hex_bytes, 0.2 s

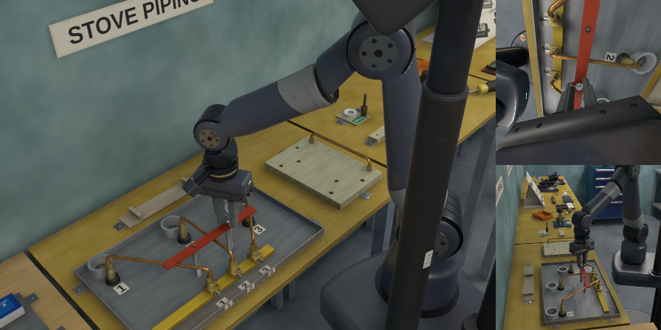R -78 745 842, 3 100 -1, -93 3 37, 18. Base. Camera 842, -3 59 81, 100 5 0

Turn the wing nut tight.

8008008008007FE7D2FF2800800800
